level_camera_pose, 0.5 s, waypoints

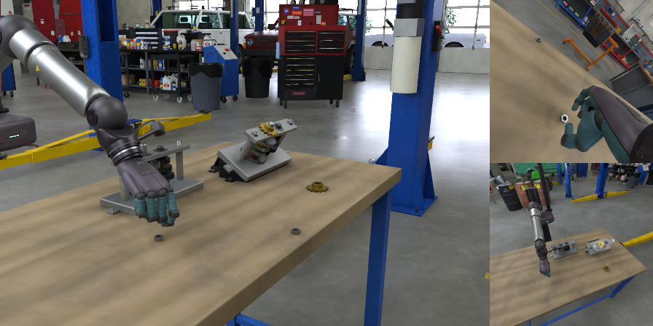R -172 366 862, 0 100 0, 76 0 -65, 16, tips 17 24 106, 17 67 107, 6 44 74, -10 41 66, -21 39 59. Base. Camera 1256, 0 27 96, 100 0 0
R457592466500600500576500435016t500500500i500500500m500500500r500500500l500500500 B500500500

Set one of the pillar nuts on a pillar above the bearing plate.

R457593465500600500576499435015t501502500i500501500m500501501l500500501
